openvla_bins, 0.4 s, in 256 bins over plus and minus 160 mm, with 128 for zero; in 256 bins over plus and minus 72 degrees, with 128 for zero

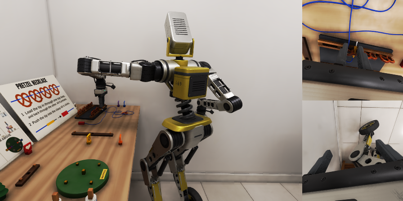R 378 214 1302, -2 96 28, 27 27 -92, 110. L -351 31 1185, -4 96 27, -11 27 -96, 24. Base. Camera 1208, 4 -96 -27

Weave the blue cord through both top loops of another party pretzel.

128 128 128 128 128 128 255 127 136 123 128 128 128 42 128 128 128
